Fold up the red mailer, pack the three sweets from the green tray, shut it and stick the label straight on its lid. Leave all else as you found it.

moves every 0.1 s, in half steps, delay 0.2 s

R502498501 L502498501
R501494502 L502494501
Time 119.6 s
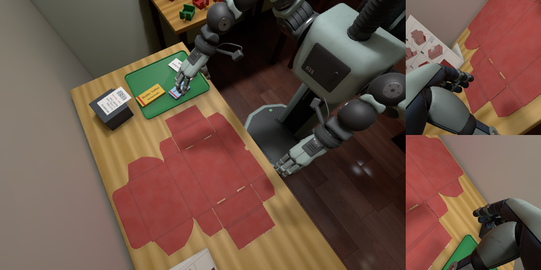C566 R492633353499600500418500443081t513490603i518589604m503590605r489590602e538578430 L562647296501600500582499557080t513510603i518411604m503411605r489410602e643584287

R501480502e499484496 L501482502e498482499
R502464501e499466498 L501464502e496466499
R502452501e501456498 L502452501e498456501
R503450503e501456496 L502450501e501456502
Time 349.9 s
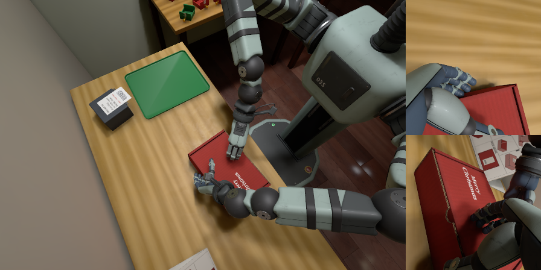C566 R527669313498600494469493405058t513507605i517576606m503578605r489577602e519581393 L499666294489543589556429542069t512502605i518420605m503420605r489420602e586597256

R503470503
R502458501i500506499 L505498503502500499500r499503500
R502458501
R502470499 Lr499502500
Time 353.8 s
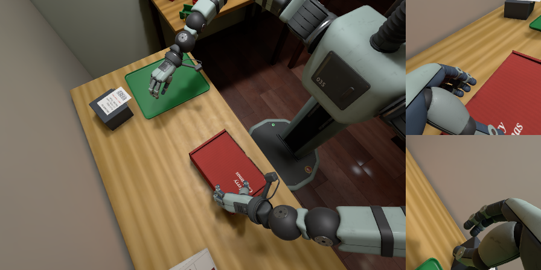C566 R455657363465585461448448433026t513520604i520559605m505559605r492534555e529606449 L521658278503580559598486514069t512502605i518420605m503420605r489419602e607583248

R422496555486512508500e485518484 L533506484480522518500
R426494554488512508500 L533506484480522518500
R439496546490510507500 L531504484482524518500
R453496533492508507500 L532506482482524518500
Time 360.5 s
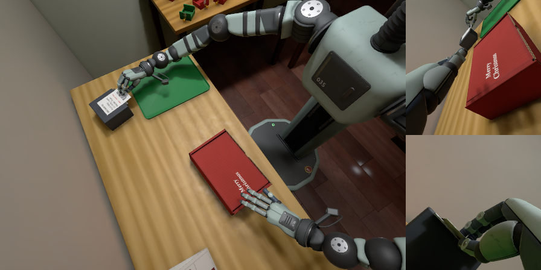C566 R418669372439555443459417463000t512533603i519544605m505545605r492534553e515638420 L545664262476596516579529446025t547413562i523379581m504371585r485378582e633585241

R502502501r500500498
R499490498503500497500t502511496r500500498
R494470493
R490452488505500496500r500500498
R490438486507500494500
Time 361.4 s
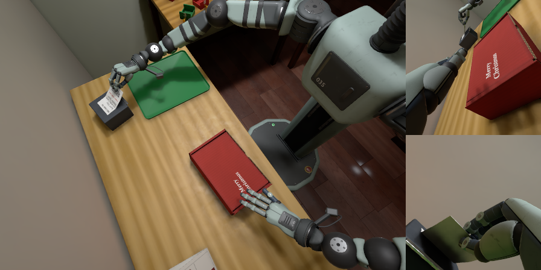C566 R415654369442561446455421458000t513534603i520542605m504543604r492534549e514620425 L544664262476596516579529446025t547413562i523379581m504371585r485378582e633585241

R549444469505502494500e520442540
R570472456504502499500e522464539
R581492449502502499500e517480530
R582496446500502500500e512486519
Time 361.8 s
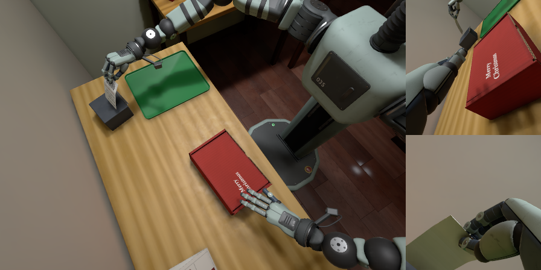C566 R422641364444566449451425456000t513534603i520542605m504543604r492535547e518607434 L545664262476596516579529446025t547413562i523379581m504371585r485378582e633585241

R582498446500502500500
R582498446
R582498446499502498500
R582500446
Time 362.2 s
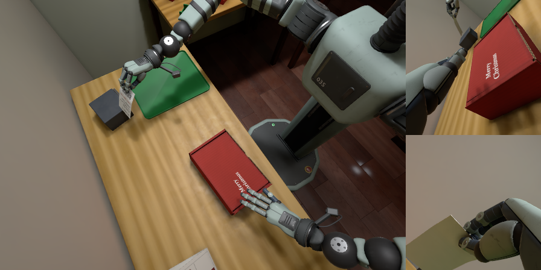C566 R439640352443566451450425457000t513534603i520542605m504543604r492535547e521604438 L545664262476596516579529446025t547413562i523379581m504371585r485378582e633585241

R582498446500502500500
R580498447500502500500
R580498447500502500500
R581500449500502500500
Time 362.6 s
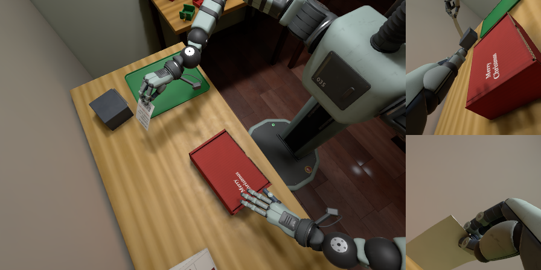C566 R457640340442566452449425458000t513534603i520542605m504543604r492535547e520602436 L545664262476596516579529446025t547413562i523379581m504371585r485378582e633585241

R581500449500502500500t500509497i498492497m501495498r500501500e482494460
R583500448500502500500e481494449
R582498446500502500500e480492439
R580498447500504500500
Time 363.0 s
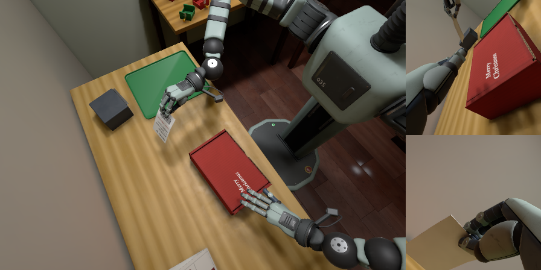C566 R474641329442566453448425458000t513534603i520542605m505543604r492536547e516600427 L545664262476596516579529446025t547413562i523379581m504371585r485378582e633585241

R581498449t500511496i497495498m499496498
R581500449500502500500
R581500449500502500500
R579500451499504498500
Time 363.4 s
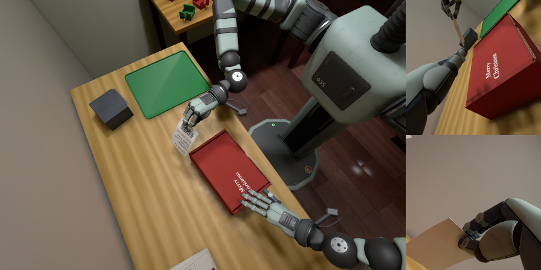C566 R491640317441566454448425459000t513533604i520541605m506543605r492536547e512599411 L545664262476596516579529446025t547413562i523379581m504371585r485378582e633585241

R579500451
R575500452500502500500
R565498460
R550498470500502500500e504524443
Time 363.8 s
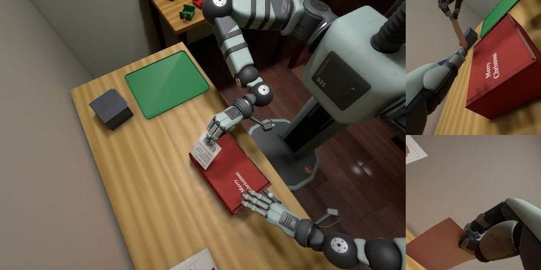C566 R508641305440567456446426460000t512534604i519542605m506543605r492536547e510607394 L545664262476596516579529446025t547413562i523379581m504371585r485378582e633585241

R529498485
R510500497
hold
hold
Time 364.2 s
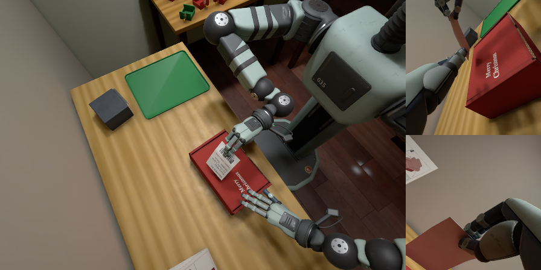C566 R517641299440567457446426461000t512534604i519542605m506543605r492536547e511610386 L545664262476596517579529446025t547413562i523379581m504371585r485378582e633585241

hold
hold
hold
R497500505
hold
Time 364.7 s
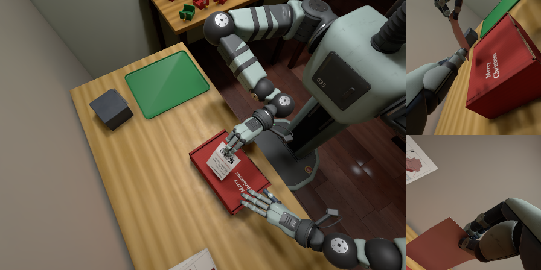C566 R517641299440567456446426461000t512534604i519542605m506543605r492536547e511610386 L545664262476596517579529446025t547413562i523379581m504371585r485378582e633585241

hold
hold
R500516500498508499500
R498534499495514497500t501510496m499495497
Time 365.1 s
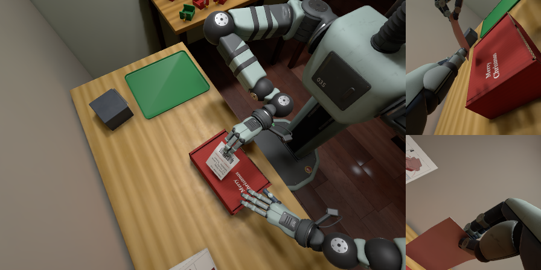C566 R517641299440567456446426461000t512534604i519542605m506543605r492536547e511610386 L545664262476596517579529446025t547413562i523379581m504371585r485378582e633585241

R499538498498510499500
R503532503 L499500504
R509532510501502498500 L489506518
R517534516 L477514534
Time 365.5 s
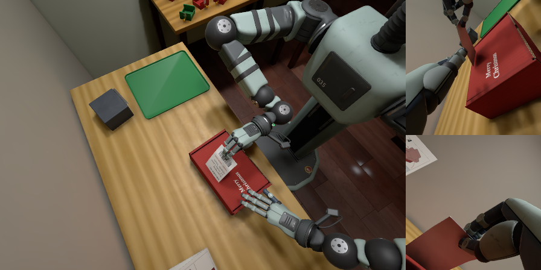C566 R516648299438567459443426466000t512533603i519542605m505542604r492536547e513610380 L545664262476596517579529446025t547413562i523379581m504371585r485378582e632585241

R520534519503500497500 L463524549
R522532518503500497500 L454530556
R522534518501500496500 L453532558e431518506
R519534515501500496500 L455530558e435522507
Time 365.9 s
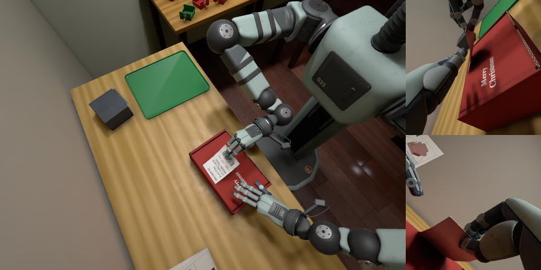C566 R520656302439569461441427465000t512533603i519542605m505542604r492536547e514611377 L537669271476596517579529446025t547413562i523379581m504371585r485378582e621586242

R517536514 L466524546
R512534511502500499500 L476516532
R506520507 L489508518
R503506503
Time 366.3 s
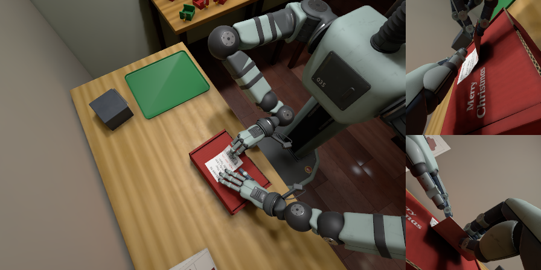C566 R524664304440570461440429464000t512533603i519542605m505542604r492536547e515612373 L529675281476596517579529446025t547413562i523379581m504371585r485378582e610590244

hold
hold
hold
L501498502
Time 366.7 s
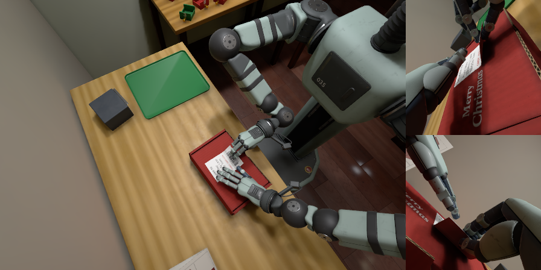C566 R524665304440570462439429464000t512533603i519542605m505542604r492536547e515613372 L529675282476596517579529446025t547413562i523379581m504371585r485378582e609590244

hold
L499498504
hold
L501498502
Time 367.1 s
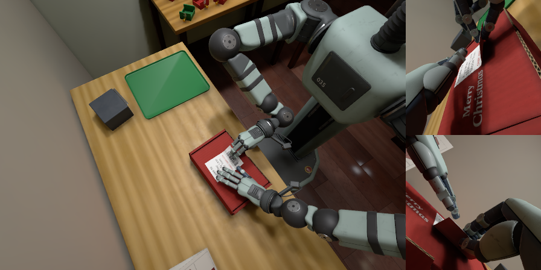C566 R524665304440570462439429464000t512533603i519542605m505542604r492536547e515613372 L529675282476596517579529446025t547413562i523379581m504371585r485378582e609590244

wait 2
Rt500505498i500497499m500498499 L501512504
Rt501500500i500499500m500499500 L501524504
R501496502t500499500i500501500m500501500 L503528503
Rt500501500i499500500 L503526503
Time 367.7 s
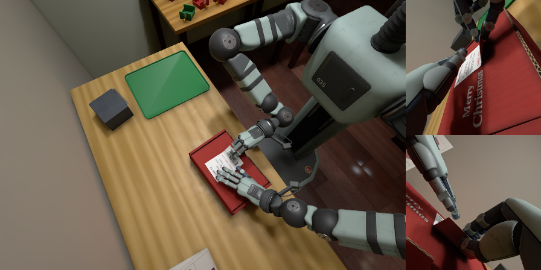C566 R524665304440570462439429464000t512533604i519542605m505543604r492536547e515613372 L529677282476596517579529446025t547413562i523379581m504371585r485378582e608592244

Rt500500499i500501500 L503516503
R501496504i500505501m500501500
Rt500497499i500507500m500504500 Lm500502502
Rt500494500i501512500m500508501r500499503 Lr500501501
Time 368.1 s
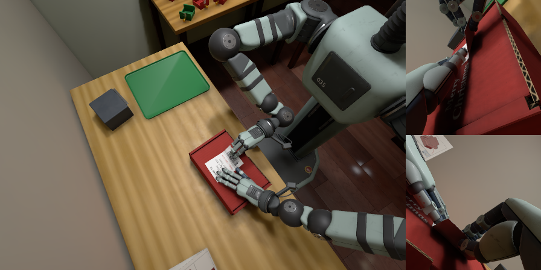C566 R524664304440570462439429464000t512531604i519541605m505543604r492536547e515613373 L529681282475595517579530446026t547413562i523378580m504370584r485377581e607594243

Rt500493501i501509499r500499504 Lm500502503
Rt500493501m500505501r500499504
Rr500499505 Li500502501r500502502
Rt500494500i500502500m500503500r500499504 Lm500503504
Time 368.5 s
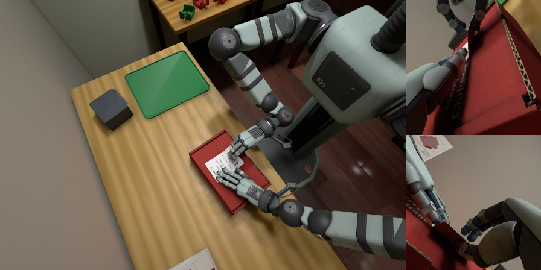C566 R524664304440570462439429464014t513525604i519551605m505550605r492535550e515613373 L529681282475595517579531446026t547413562i522378580m503370584r485378581e607594243

Ri500502500m500503500r500499504
R502498501t500496500i500503501m500504500 Lm500504504
R502496501t500496500i500503500m500503500 Li500502503
hold
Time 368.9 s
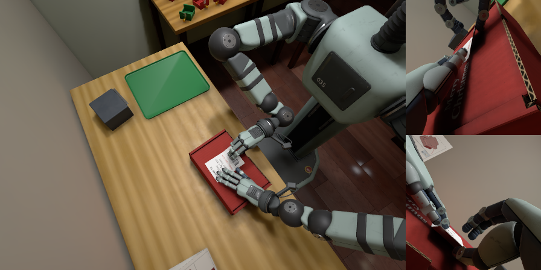C566 R524664304440570462439429464022t513519604i519554605m505554605r492534555e515613373 L529681282474595517579531446025t547413562i522379580m503370584r485378581e607594243

Rt500498500 Li500501502m501503504
R504498505501500498500t500503500m500501500 Lm501503504r500502502
R512494513504500493500t500505500
R521490523507502489500t500501500i500504500m500504500 L501500502m501502502
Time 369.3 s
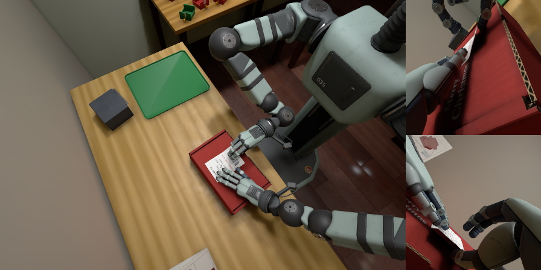C566 R524664304440570462439429464027t513516604i519556605m505556605r492534556e515613373 L529681282474595517579531446025t547413562i522379581m503370585r485378582e607594243

R515490535509506487500t500496500i500508500m500507500 L502484508r500502503
R499492544511510486500t500494500i500509500m500508500 L505470517m501503502
R475494556511516486500t500495500m500506500 L521474529m500501501r500499499
R456494563508518485500 L538488535i500499499m499499499
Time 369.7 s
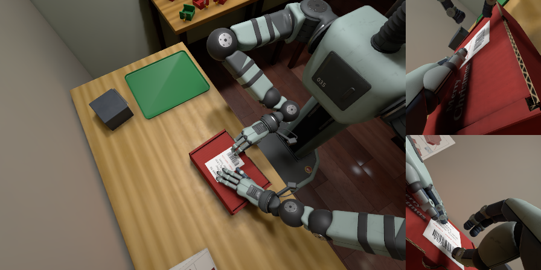C566 R527662310446577468432437462032t513517605i519561605m505561605r492534556e512618380 L529679283475595517579530446024t547413562i522380582m504372587r485380584e608592244

R443492561508514485500 L536504529
R435488553508508485500 L522516518
R428484547509502483500 L511524507
R425482543509496483500 L505524503
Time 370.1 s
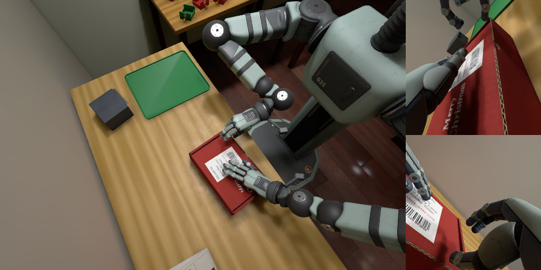C566 R517661323452585479422448466040t512513604i520566605m505565605r492534556e510623400 L535678289475596517579530446025t547413562i522379581m504372586r485379582e610590243

R429482542508494485500 L502514501
R434482539507494488500e524580532 L502504501
R447486531506496492500e526576511 L505486503
R461492524505498494500e523560499 L509468508m501502502
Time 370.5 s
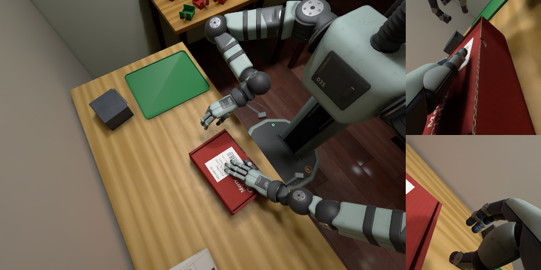C566 R502657332465592483416461462040t512513604i520566605m505565605r492534556e514639414 L536681289475595517579530446025t547413562i522379581m503370584r485378581e609593243

R481494514503498497500e513532494 L525470520m501501501
L540486530
L537506526
L522518516
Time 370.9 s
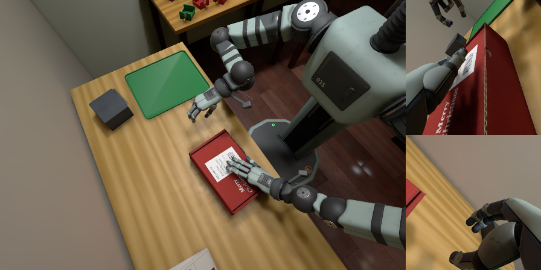C566 R495656336469594485415466459040t512513604i520566605m505565605r492534556e517647414 L540677292476596517579529446025t547413562i522379581m504372586r485379582e613589243

L510524505
L505526503
L501516502
hold
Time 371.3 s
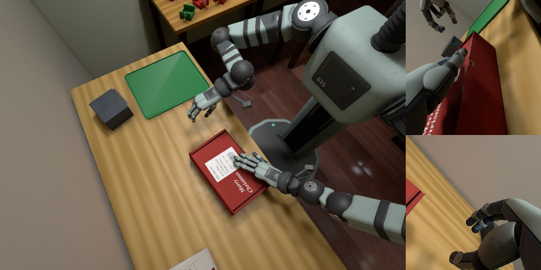C566 R495656336469594485415466459040t512513604i520566605m505565605r492534556e517647414 L544680295476596517579529446025t547413562i522379581m504372586r485379582e613591242

hold
Lm500502502
Lm500502503
hold
hold
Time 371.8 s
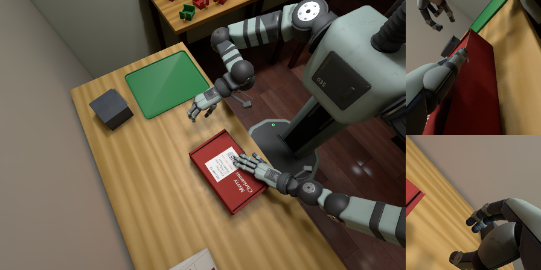C566 R495656336469594485415466459040t512513604i520566605m505565605r492534556e517647414 L544682295475595517579531446026t547413562i522379581m504370584r485378581e612593242

Lr500501502
Lm500503503
hold
Li500501501m499503504r500501501
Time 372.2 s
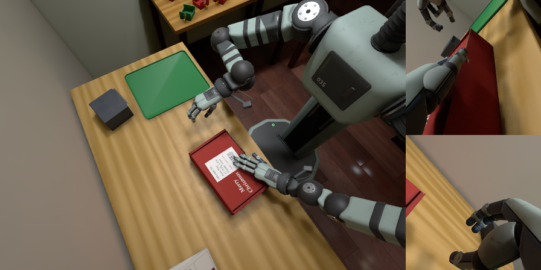C566 R495656336469594485415466459040t512513604i520566605m505565605r492534556e517647414 L544682295475595517579531446026t547413562i522379581m504370584r485377581e612593242

hold
Lr500501501
Lm500505505
Rt500497500i500502500m500503500 L502494501m500506506
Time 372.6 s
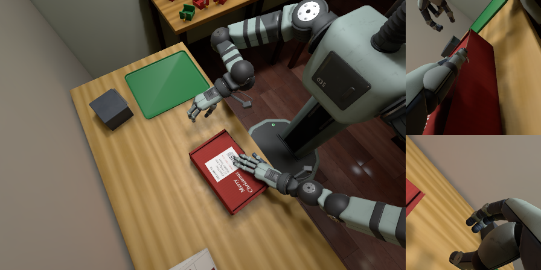C566 R495656336469594485415466459040t512513604i520566605m505565605r492534556e517647414 L544681295474595517579531446025t547413562i522380581m503370585r485378582e612593242

Rt500493500i500506500m500506500 L502476499m500505505
Rt500490500i500509500m500509500 L507456494m500502501e526466505
R504498501t500489500i500511500m500511500 L518438484m500498498r500497497e553460503
Rt500488500i500511500m500512500 L533436469m500496496
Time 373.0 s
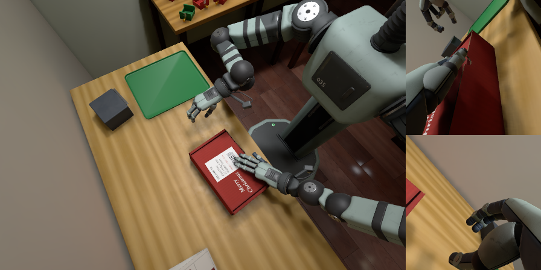C566 R495656336469594485415466459047t512510605i520569605m505569605r492534556e517647414 L544678294475595517579530446023t547413562i522380582m503375590r485380585e615589242

Rt500488500i500511500m500512500 L545446455r500497496
Rt500489499i500508500m500511500 L550456445
Ri500505500m500508500 L552460445r500500499
Rt500496499i500504499 L550460445r500501501
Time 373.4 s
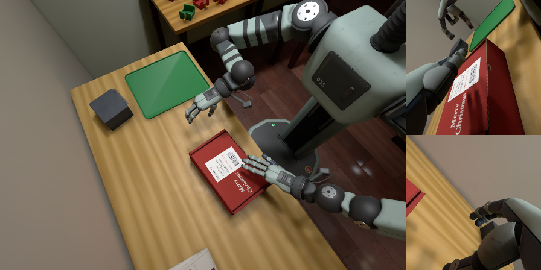C566 R495656336469594485415466459076t512495605i520584605m505584606r492534556e517647414 L551666286475596516579530446024t547413562i522380582m503371586r485378581e635583242

L549460448
L543466456e557482523
L532474467e507442538
L521482479e474430539
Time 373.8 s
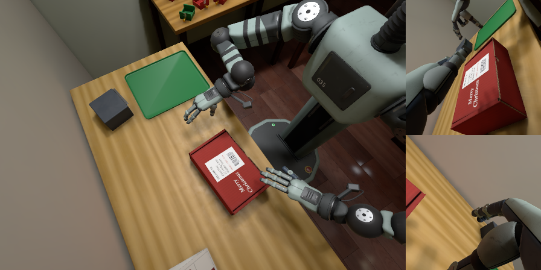C566 R495656336469594485415466459081t512490603i520587605m505590606r492534556e517647414 L562658274475595517579530446025t547413562i522380582m503371586r485378582e653582245

L508490491e478460523
hold
hold
hold
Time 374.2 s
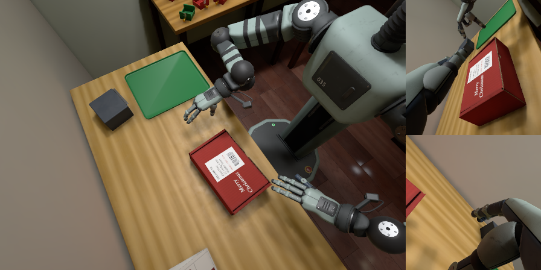C566 R495656336469594485415466459081t512489603i520586605m505590606r492534556e517647414 L565655270476596516579529446025t547413562i522380582m503371586r485378582e650572251

hold
hold
hold
hold
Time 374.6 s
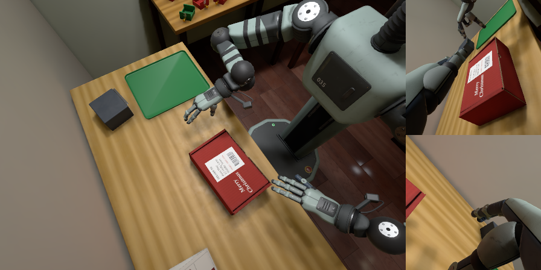C566 R495656336469594485415466459081t512489603i520586605m505590606r492534556e517647414 L565655270476596516579529446025t547413562i522380582m503371586r485378582e650572251

hold
hold
hold
hold
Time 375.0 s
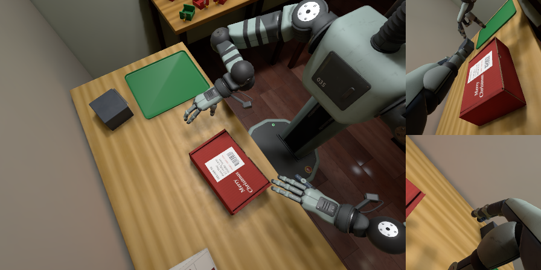C566 R495656336469594485415466459081t512489603i520586605m505590606r492534556e517647414 L565655270476596516579529446025t547413562i522380582m503371586r485378582e650572250

hold
hold
hold
hold
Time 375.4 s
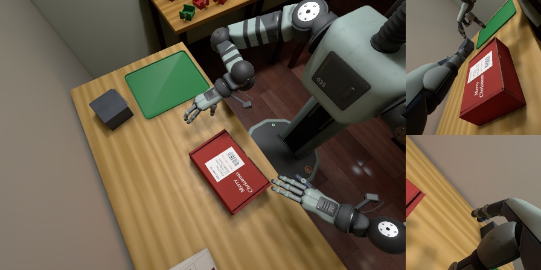C566 R495656336469594485415466459081t512489603i520586605m505590606r492534556e517647414 L565655270476596516579529446025t547413562i522380582m503371586r485378582e650572250

done
